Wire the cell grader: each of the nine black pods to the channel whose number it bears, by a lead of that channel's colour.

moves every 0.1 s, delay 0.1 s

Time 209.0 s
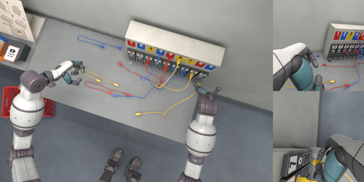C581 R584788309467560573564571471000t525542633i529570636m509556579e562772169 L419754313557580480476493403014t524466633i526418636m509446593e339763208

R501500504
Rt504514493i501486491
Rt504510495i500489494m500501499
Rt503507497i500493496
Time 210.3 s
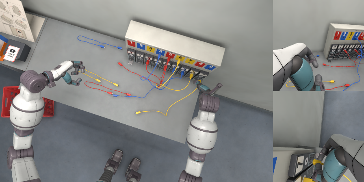C581 R585788313464558573567570477001t527541633i527570635m509556578e563770171 L419754313557580480476493403014t524466633i526418636m509446593e339763208

Rt501508497i501493497
R500500500501499500500
hold
hold
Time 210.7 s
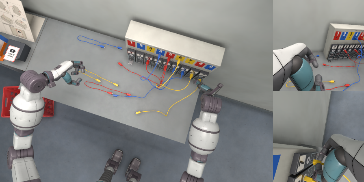C581 R585787314460556572569570484001t526541633i527570636m509556579e565770170 L419754313557580480476493403014t524466633i526418636m509446593e339763208

R500500501501501500500
R501501502502503499500
R501502504
R501501505
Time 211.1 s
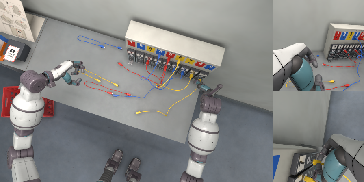C581 R585787314461555574569570484001t526541633i527570636m509556579e564771169 L419754313557580480476493403014t524466633i526418636m509446593e339763208

R501500506
R502500505
R502500505
R502500505
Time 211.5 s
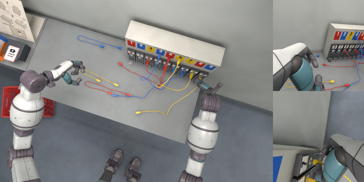C581 R586788316462555574569570483001t526541633i527570636m509556579e563770171 L419754313557580480476493403014t524466633i526418636m509446593e339763208

R501500504t502509496i502491496
Rt502511495i502490495
Rt502513494i502488493
Rt502514493i502487492
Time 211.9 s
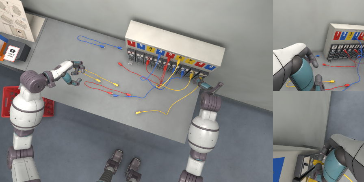C581 R587787317462555574569570483001t525542633i527570636m509556579e563770172 L419754313557580480476493403014t524466633i526418636m509446593e339763208

Rt503516493i503485492
Rt504520490i504482489
R499500502499501501500t505527485i506476483
R499500502499502501500t505528484i506475482
R499500502498503500500t505529483i506474482
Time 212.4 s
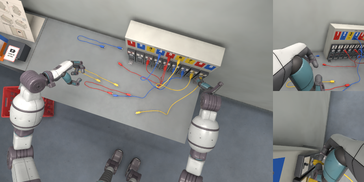C581 R586787317463555575569571482000t525542633i527570636m509556579e563770173 L419754313557580480476493403014t524466633i526418636m509446593e339763208

R499500502498503500500
R500501503
R501501504e503496503
R501500506
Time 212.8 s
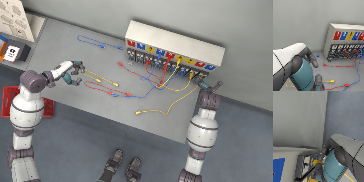C581 R586787318465556575568570479000t525542633i527570636m509556579e562769174 L419754313557580480476493403014t524466633i526418636m509446593e339763208

R502500507
R502501508
R502500509
R501500509
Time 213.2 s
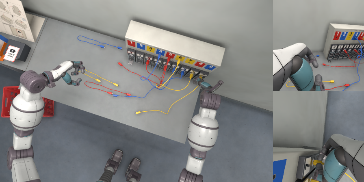C581 R587787319465556575568570479000t524542633i527570636m509556579e563768174 L419754313557580480476493403014t524466633i526418636m509446593e339763208

R501500508t504528483i506473480
hold
R501500508
R501501508
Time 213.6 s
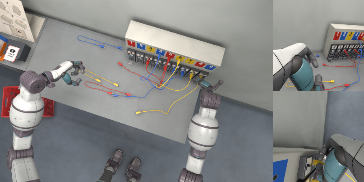C581 R587787319465556575568570478000t523543633i527570636m509556579e563768175 L419754313557580480476493403014t524466633i526418636m509446593e339763208

hold
R501501507t504521488i504478486
R500500504t501508497i501492496
R500500501500500500500t500499500i499500500
R500500500i500501500
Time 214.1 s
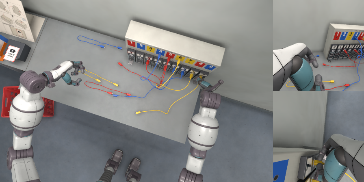C581 R587787319465556575568570478000t522543633i528570636m509556579e563768175 L419754313557580480476493403014t524466633i526418636m509446593e339763207

Rt501498500i500501500
Ri500501500
R499500499t501497500i500503500
R500496493t501493500i499508499m500499504
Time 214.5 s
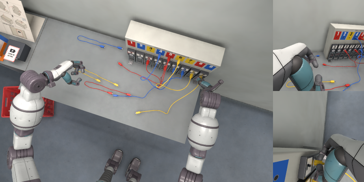C581 R587787319465556575567570478003t522541633i527572637m509556579e563768175 L419755313557580480476493403014t524466633i526418636m509446593e339763207

R500492486t501491500i499511498m500500507
R496486478t501495500i499507499m500500507
R489483473500499499500t501499501m500500508
R479480471501494497500t501502500m500500506e506509474
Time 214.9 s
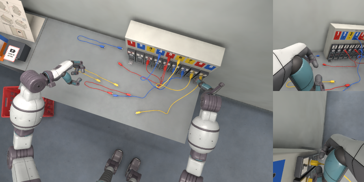C581 R587784314465556575568570478015t524533633i526582635m509555585e564770171 L419755314557580479476492403014t524466633i526418636m509446593e339763207

R470480472502489495500m500499506e508508471
R466484474503485493500t500501500e508508471
R464488477504483492500e506507472
R465493481504483492500e506506474
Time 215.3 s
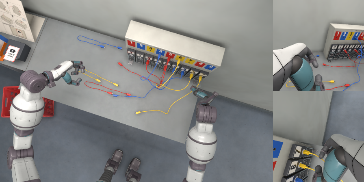C581 R575776301460557572575565489013t524535633i526582635m509554592e566774159 L419755313557580480476493403014t524466633i526418636m509446593e339763207

R467494484505483493500e507503476
R469499486504482494500
R472498488505482494500
R473501489505482494500
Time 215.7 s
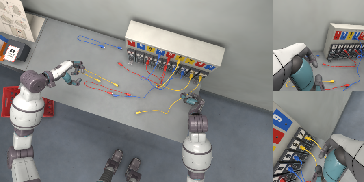C581 R561774294450558564582556512013t524535633i526582635m509554593e569776149 L419755313557580479476492403014t524466633i526418636m509446593e339763207

R475502489505482495500
R476503490505482495500
R477504491505482495500
R477505491505482495500
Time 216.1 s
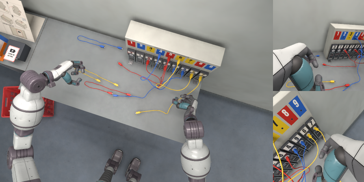C581 R549775288440559554580547537013t524535633i526582635m509554593e572775141 L419755313557580479476493403014t524466633i526418636m509446593e339763208

R478505492505482496500
R479506493504482496500
R480507493504482496500
R480508493504482495500
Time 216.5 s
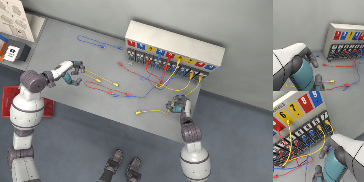C581 R539777284432560542570538560013t524535633i526582635m509554593e576774137 L419754313557580480476493403014t524466633i526418636m509446593e339763208

R481509494504482495500e513491496
R481509494504482495500
R482509494504482496500
R481510494504482496500
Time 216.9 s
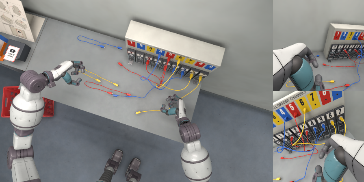C581 R531781281428564527555529579013t524535633i526582635m509554593e581770135 L419754313557580480476493403014t524466633i526418636m509446593e339763208

R481511494504483495500
R481512494504483495500
R481513494504482495500
R481514495505482495500
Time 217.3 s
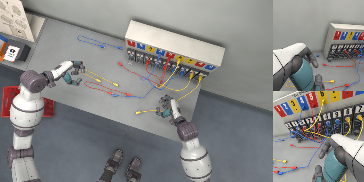C581 R522786277428568512535520592013t524535633i526582635m509554593e583768136 L419755313557580480476493403014t524466633i526418636m509446593e339763208

R481515495505483495500
R480517495505483495500
R480519494505483495500
R480522494505483496500
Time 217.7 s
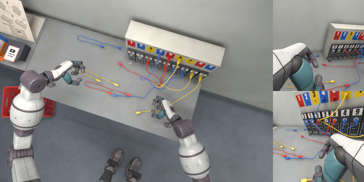C581 R514793274432574499511511599013t524535633i526582635m509554593e584767139 L419754313557580480476493403014t524466633i526418636m509446593e339763208

R480524494506483496500
R482526495506485496500
R485527496505487497500
R489525497503492498500
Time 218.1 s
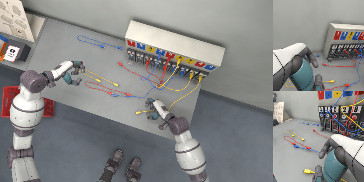C581 R506803272439579490487502599013t524535633i526582635m509554593e582767143 L419755313557580480476493403014t524466633i526418636m509446593e339763208

R493521498501496499500
R497513498
R499505499
hold
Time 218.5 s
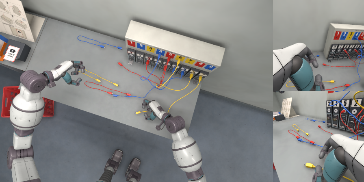C581 R503812271441580487479500598013t524535633i526582635m509554593e580769144 L419755313557580480476493403014t524466633i526418636m509446593e339763208

hold
R494502499
R487505498500501500500
R482508497
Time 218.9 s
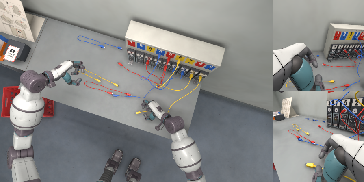C581 R501813270441580488479500598013t524535633i526582635m509554593e579770144 L419754313557580480476493403014t524466633i526418636m509446593e339763208

R483510497500501500500
R487511498
R492512498
R496511499
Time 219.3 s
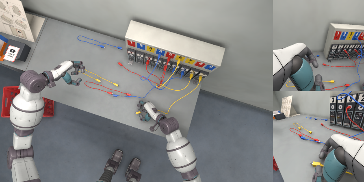C581 R495817269441580488481500598013t524535633i526582635m509554593e576773143 L419754313557580480476493403014t524466633i526418636m509446593e339763208

R499509499
hold
hold
Ri500499500
hold
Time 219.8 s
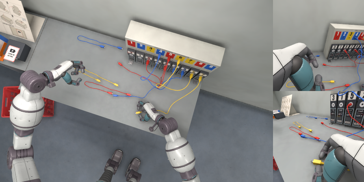C581 R494820269441580488481500598013t525535633i526582635m509554593e574773143 L419754313557580480476493403014t524466633i526418636m509446593e339763208

R499502500t499499500
R499503500
R499504500
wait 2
Rt499503501i500497501
Rt499504501i500496501
hold
Rt499504500i500495500
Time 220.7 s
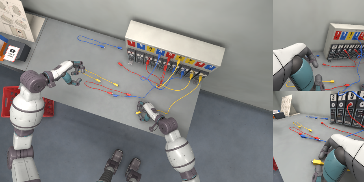C581 R494820269441580488481500598010t525536633i526579635m509554593e574774143 L419755313557580480476493403014t524466633i526418636m509446593e339763207

Ri501495500
Ri501495500
Rt499502500i501495500
Rt498503500i500495500
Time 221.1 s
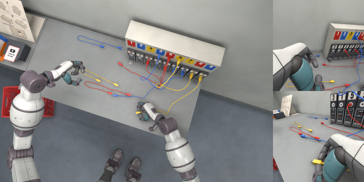C581 R494820269441580488481500598005t526539633i527574635m509554593e574774143 L419755313557580480476493403014t524466633i526418636m509446593e339763207

Rt498504500i500495500
Rt499499500i499500500
R500504500t499502499i500498499m500500499
Rt499504499i501496498m500500496
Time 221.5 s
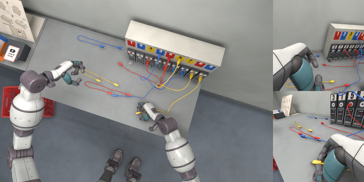C581 R494820269441580488481500598002t525540633i527570635m509554593e574774143 L419754313557580480476493403014t524466633i526418636m509446593e339763207

Rt499506499i501495498
Ri501495498m500500496
Rm500500496
Ri501495498m500500496
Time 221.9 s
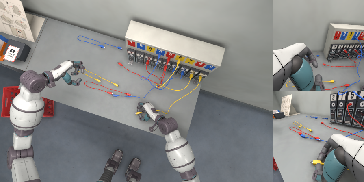C581 R494820269441580488481500598001t526540632i527569635m509554588e574774143 L419754313557580480476493403014t524466633i526418636m509446593e339763207

R500501500
R500496500m500500496
R500491500
R500487501m500500496
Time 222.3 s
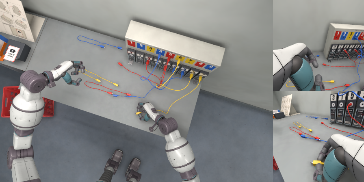C581 R494819269441580488481500598001t524541633i528570635m509554583e574774143 L419755313557580480476493403014t524466633i526418636m509446593e339763207

R500486500t500503499i500497498m500501497
R500485500t501502500i500497499m500501499
R500487500m500500501
Rt501502499m500500503
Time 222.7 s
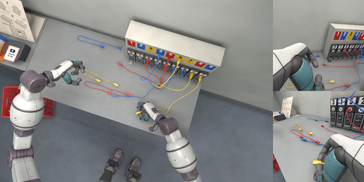C581 R494813269441580488481500598002t524541633i527570636m509555580e576772143 L419754313557580480476493403014t524466633i526418636m509446593e339763208

R500499500
hold
hold
R501491500500502500500t500505498i501496497
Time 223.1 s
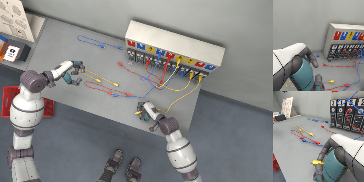C581 R494812269441580488481500598002t525540633i527570636m509555583e576772144 L419754313557580480476493403014t524466633i526418636m509446593e339763208

R503482501499504501500t501507497i502493496m500500499
R506477503497508502500t501508497m500500498
R509477504496511502500i501492496m500500497
R512476505495514503500m500501497
